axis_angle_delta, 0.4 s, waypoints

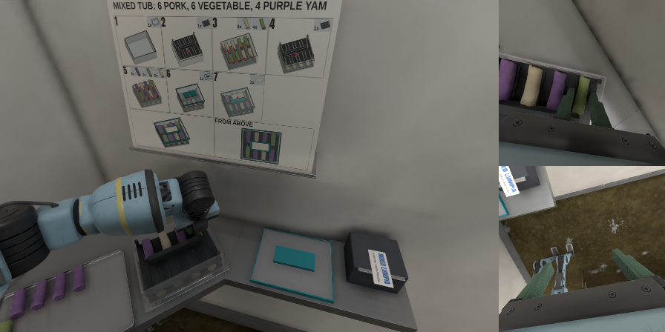R 329 -362 1023, 0 0 -100, 0 -100 0, 110. L 562 277 862, 26 26 -93, 69 -72 -1, 28. Base. Head 14 35. Camera 171 21 1385, 80 20 -57, 24 -97 0

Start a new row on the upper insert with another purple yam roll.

right position: 0.0 0.0 0.0
left position: 0.0 0.0 1.3; gripper: 2.8
base: 0.0 0.0 0.0
